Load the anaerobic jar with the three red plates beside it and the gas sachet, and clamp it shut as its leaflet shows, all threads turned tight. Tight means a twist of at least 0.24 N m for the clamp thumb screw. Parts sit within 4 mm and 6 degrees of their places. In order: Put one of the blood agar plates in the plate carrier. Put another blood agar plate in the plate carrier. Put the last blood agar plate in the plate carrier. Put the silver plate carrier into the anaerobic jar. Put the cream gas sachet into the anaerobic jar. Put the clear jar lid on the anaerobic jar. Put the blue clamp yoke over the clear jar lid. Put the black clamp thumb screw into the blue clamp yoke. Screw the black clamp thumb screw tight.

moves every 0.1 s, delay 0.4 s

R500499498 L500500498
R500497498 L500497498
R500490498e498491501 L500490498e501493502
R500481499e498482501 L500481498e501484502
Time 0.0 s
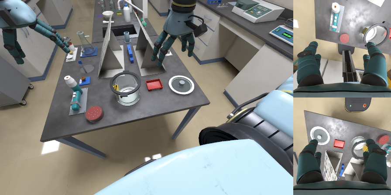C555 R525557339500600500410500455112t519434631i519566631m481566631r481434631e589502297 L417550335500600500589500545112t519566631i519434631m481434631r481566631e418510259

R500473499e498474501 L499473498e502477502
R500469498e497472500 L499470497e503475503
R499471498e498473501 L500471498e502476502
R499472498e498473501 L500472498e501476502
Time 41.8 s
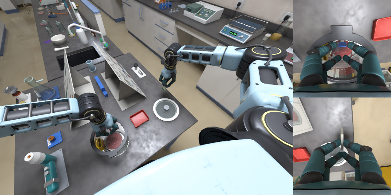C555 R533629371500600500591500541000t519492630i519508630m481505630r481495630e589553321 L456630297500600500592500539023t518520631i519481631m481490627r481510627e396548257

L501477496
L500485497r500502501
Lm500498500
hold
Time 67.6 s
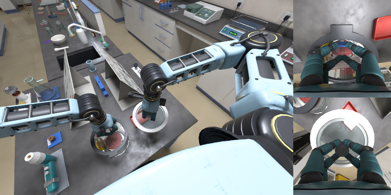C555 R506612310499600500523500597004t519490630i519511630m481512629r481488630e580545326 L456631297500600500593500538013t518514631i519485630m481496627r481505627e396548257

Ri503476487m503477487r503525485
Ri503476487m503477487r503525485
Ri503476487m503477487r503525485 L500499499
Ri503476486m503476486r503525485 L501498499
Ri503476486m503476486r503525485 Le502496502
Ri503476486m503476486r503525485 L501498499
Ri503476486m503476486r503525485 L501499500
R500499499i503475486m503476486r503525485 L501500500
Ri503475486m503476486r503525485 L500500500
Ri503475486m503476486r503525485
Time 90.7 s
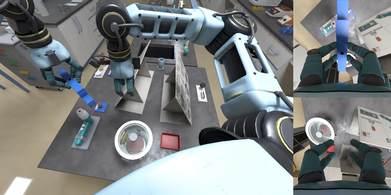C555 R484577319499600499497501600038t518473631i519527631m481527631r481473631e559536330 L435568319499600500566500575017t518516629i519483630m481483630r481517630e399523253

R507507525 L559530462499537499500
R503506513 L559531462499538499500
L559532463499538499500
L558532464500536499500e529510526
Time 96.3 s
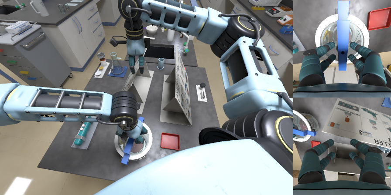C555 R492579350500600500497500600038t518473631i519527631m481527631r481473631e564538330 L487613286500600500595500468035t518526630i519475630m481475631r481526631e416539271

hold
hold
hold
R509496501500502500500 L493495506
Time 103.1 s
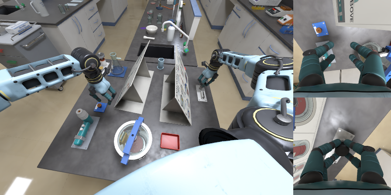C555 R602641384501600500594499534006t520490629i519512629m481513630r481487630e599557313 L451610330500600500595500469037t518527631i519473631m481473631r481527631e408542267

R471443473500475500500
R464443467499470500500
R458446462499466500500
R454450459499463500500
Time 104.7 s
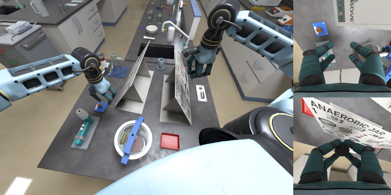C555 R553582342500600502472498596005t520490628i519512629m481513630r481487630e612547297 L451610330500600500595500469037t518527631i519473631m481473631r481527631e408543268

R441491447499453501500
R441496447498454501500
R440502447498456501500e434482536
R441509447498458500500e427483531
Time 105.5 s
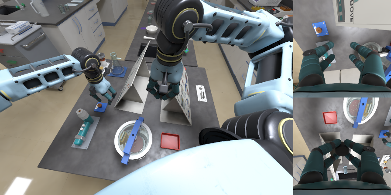C555 R512573308500600501401500513005t520490628i519512629m481513630r481487630e584536323 L451610330500600500595500469037t518527631i519473631m481473631r481527631e409543268

R478547478498478501500
R488543486499484502500e481521502
R495533492499489502500e491514500
R498523495499493501500 L501499499
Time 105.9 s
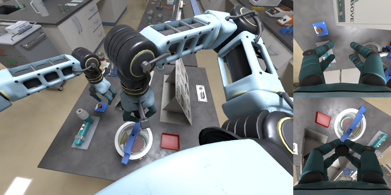C555 R494582292501600502405501470005t520490628i519512629m481513630r481487630e558534330 L452610330500600500595500469037t518527631i519473631m481473631r481527631e409543268

R499512497
R499505498500498501500
hold
hold
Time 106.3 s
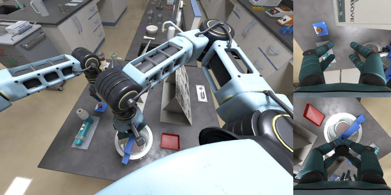C555 R488597286500600501414500450005t520490628i519512629m481513630r481487630e548541332 L452610330500600500595500469037t518527631i519473631m481473631r481527631e409542267

hold
hold
hold
R501500499
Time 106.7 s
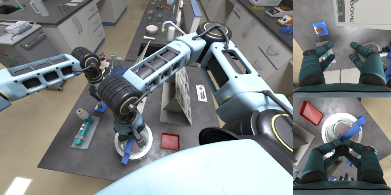C555 R487600286500600500416500446005t520490628i519512629m481513630r481487630e548542332 L452610330500600500595500469037t518527631i519473631m481473631r481527631e409542268

R501501499
hold
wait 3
R501502499500500499500
R501504499
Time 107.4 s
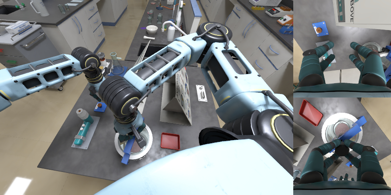C555 R488600286499600500416499446005t520490628i519512629m481513630r481487630e548543332 L452610330500600500595500469037t518527631i519473631m481473631r481527631e409542268

R501505499
R501505499
R501506499
R500506499
R500506499
R500506499
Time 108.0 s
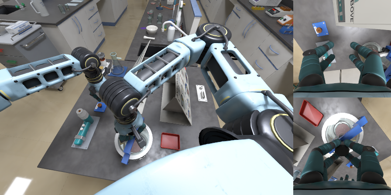C555 R488602286500600500416500446005t520490628i519512629m481513630r481487630e548543332 L452610330500600500595500469037t518527631i519473631m481473631r481527631e409542268

R500507498
R500507498
R500506498
R501506499
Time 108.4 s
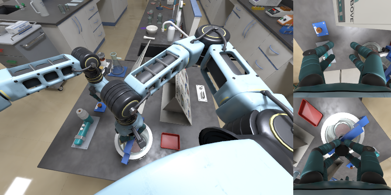C555 R488604286500600500416500446005t520490628i519512629m481513630r481487630e548544332 L452610330500600500595500469037t518527631i519473631m481473631r481527631e409542268

R501505499
R501504499
R500502499
hold
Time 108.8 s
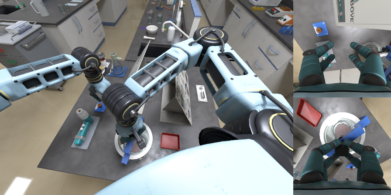C555 R488606286500600500416500446005t520490628i519512629m481513630r481487630e548546332 L452610330500600500595500469037t518527631i519473631m481473631r481527631e409542268

hold
R500502499500512500500
R499503499500525500500
R499503499500543500500
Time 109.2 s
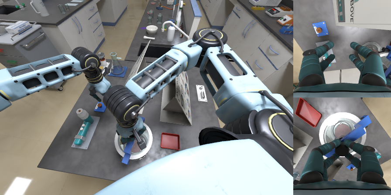C555 R488608286500600500416500446005t520491628i519512629m481513630r481487630e548546332 L451610330500600500595500469037t518527631i519473631m481473631r481527631e409542268

R499503499500557500500
R499503499500565500500
R499503499500568500500
R499503499500569501500
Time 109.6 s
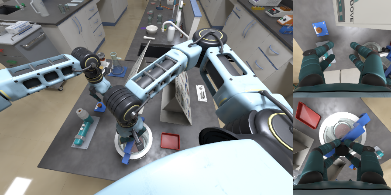C555 R488608286500600500410500457005t520491628i519512629m481513630r481487630e548546332 L451610330500600500595500469037t518527631i519473631m481473631r481527631e409542268

R499503499500569501500e501502500
R499503499499569501500
R499503499499569501500
R499503499499569501500
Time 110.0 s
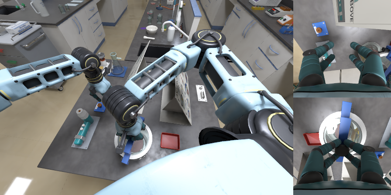C555 R487608286501600501404500528005t520491628i519512629m481513630r481487630e547547332 L451610330500600500595500469037t518527631i519473631m481473631r481527631e409543268

R499503499500569500500
R499503500500569500500
R499503500500569501500
R499503500500569501500e502501500
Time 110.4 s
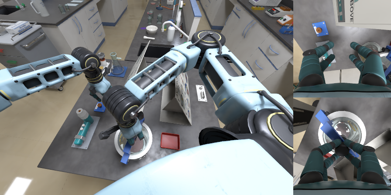C555 R487608286500600500456500590005t520491628i519512629m481513630r481487630e547548332 L451610330500600500595500469037t518527631i519473631m481473631r481527631e409543268

R499503500500569501500
R499503500500569501500
R499503500501570501500
R499503499501570500500
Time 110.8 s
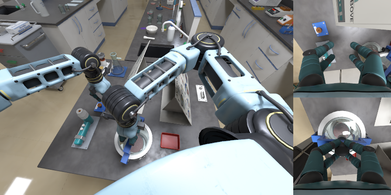C555 R487608286501600500527500596005t520491628i519512629m481513630r481487630e547549332 L451610330500600500595500469037t518527631i519473631m481473631r481527631e409543268

R499503499501569500500
R499503500501569500500
R499503499501569500500
R499503499501569500500
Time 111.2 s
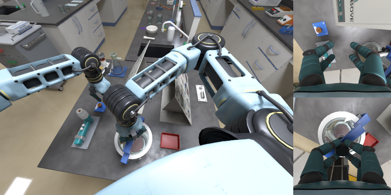C555 R487608286500600500594500535005t520491628i519512629m481513630r481487630e548550332 L451610331500600500595500469037t518527631i519473631m481473631r481527631e409543268

R499503499501569500500
R500503499501569500500e500501500
R500503499501569500500
R500503499501569500500
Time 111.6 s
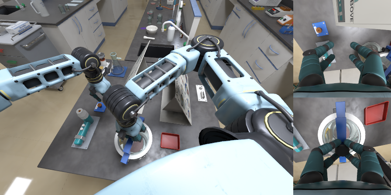C555 R487608286500600500589499454005t520491628i519512629m481513630r481487630e548551332 L451610330500600500595500469037t518527631i519473631m481473631r481527631e409543268

R500503499500568500500
R500502499500561500500
R500501499500551500500
R500501499500533499500
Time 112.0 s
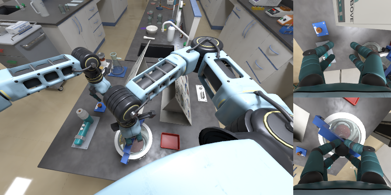C555 R487608286500600500525500403005t520491628i519512629m481513630r481487630e548552332 L451610330500600500595500469037t518527631i519473631m481473631r481527631e409543268

hold
hold
hold
hold
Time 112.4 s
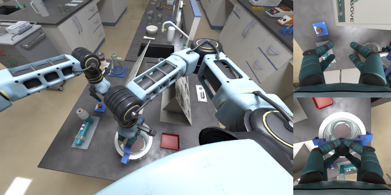C555 R488608286500600500452500412005t520491628i519512629m481513630r481487630e548554332 L451610330500600500595500469037t518527631i519473631m481473631r481527631e409543268

R500501499501498500500t499519489i500468479m500466477r500533478
R501500499501495500500t499506497i500484492m500482491r500517491
R501500499501490500500t499490502i500505501m500504500r500496500
R501500499500482500500t499485503i500513502m500512501r500488501
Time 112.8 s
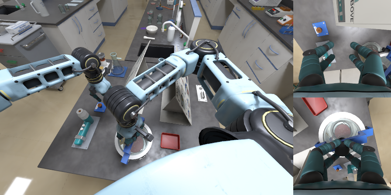C555 R488608286500600500441500420005t520491628i519512629m481513630r481487630e548554332 L451610330500600500595500469037t518527631i519473631m481473631r481527631e409543268

R500500499500465500500t499484502i500515502m500513501r500488501
R500500499500448499500t499489501i500514501m500511501r500489501
R500500499500437499500t499497500i500505500m500504500r500496500
R500500498500432500500t499501500i500501500e500495500
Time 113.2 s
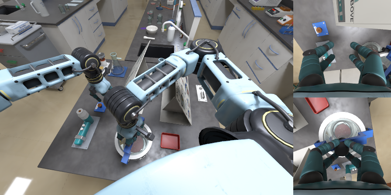C555 R488608286500600501447500415012t520486629i519514629m481515630r481484630e548554332 L451610330500600500595500469037t518527631i519473631m481473631r481527631e409543268

R500500498500431500500t500502500i500498500r500501500
R500500499500431500500r500501500
R501500499500431500500
R501499499500431500500
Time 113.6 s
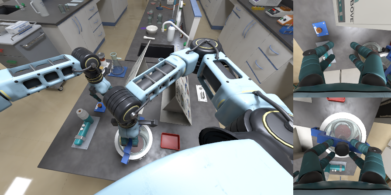C555 R488608286500600500507500400038t519473631i519527631m481526631r481473631e548553332 L452610330500600500595500469037t518527631i519473631m481473631r481527631e409543268

R501499499501431500500
R500499499501431500500
R500500499500431500500
R500500498500431500500e500495500
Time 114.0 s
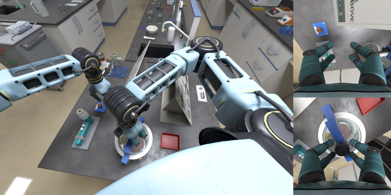C555 R488609286500600500579500439035t519474631i519525631m481526631r481474631e548552332 L451610330500600500595500469037t518527631i519473631m481473631r481527631e409543268

R500500499500431500500
R500500498500431500500
R500499499500432500500
R501500499500432500500
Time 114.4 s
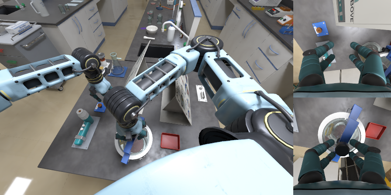C555 R488609286500600500598500519035t519475631i519525631m481526631r481474631e548551332 L452610330500600500595500469037t518527631i519473631m481473631r481527631e409543268

R501500499500431500500
R501500499500431500500
R500499499500431500500
R500499499500431500500e501494500
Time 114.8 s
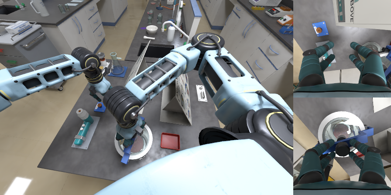C555 R488608286500600500551500586035t519475631i519525631m481526631r481474631e548549332 L452610330500600500595500469037t518527631i519473631m481473631r481527631e409542268

R500500499500431500500
R500500499500431500500
R500500499501431500500
R500499499501431500500
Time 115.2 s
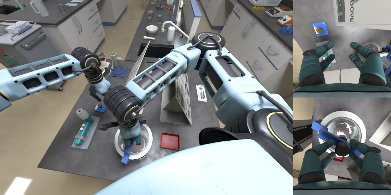C555 R488608286500600500470500595035t519475631i519525631m481526631r481474631e548549332 L451610330500600500595500469037t518527631i519473631m481473631r481527631e409542268

R500499499501431499500
R500500499500433499500
R500500499500440499500
R500500498500450500500
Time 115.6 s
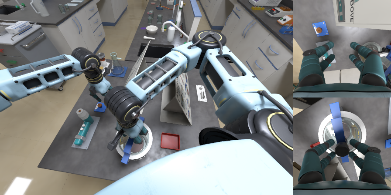C555 R488609286499600500409499541035t519475631i519525631m481526631r481474631e548548332 L452610330500600500595500469037t518527631i519473631m481473631r481527631e409543268

R500499498500468500500
R500499499500484500500
R500500499
hold
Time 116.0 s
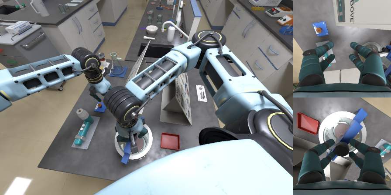C555 R488609286500600500407500464035t519475631i519525631m481526631r481474631e548548332 L452610330500600500595500469037t518527631i519473631m481473631r481527631e409543268

hold
R501498499500503500500t500506500i500494500m500494500r500506500
R501497499500505500500t500505500i500496500m500496500r500504500
R501498499500506500500t500508498i500487497m500487497r500512497
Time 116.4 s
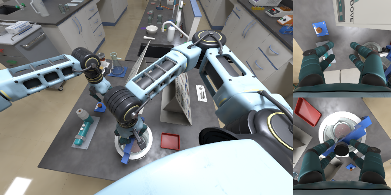C555 R488608286500600500416500445035t519475631i519525631m481526631r481474631e548548332 L452610330500600500595500469037t518527631i519473631m481473631r481527631e409543268

R501499499500507500500t500504500i500496500m500496500r500504500
R500500499500508500500t500504501i500496501m500496501r500503501
R500501499500510500500t500503501i500503501m500503501r500497501
R500502498500519500500t500502499i500496499m500496499r500503499
